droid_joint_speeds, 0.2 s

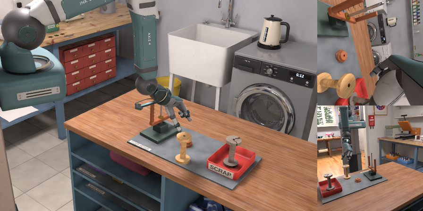R joints 2 62 115 -45 -48, 585 -36 175, 31 -46 -83, 83 56 0, 52, tips 15 1 124, 15 92 126, 6 43 74. Torso joints 958. Camera -129 -1059 867, 45 77 -45, 87 -49 3

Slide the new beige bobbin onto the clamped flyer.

[-0.01, 0.17, -0.11, -0.05, 0.01, 0.55, 0.000, 0.040, 0.005, 0.000, -0.036, 0.005, 0.000, -0.001, -0.006, 0.000]
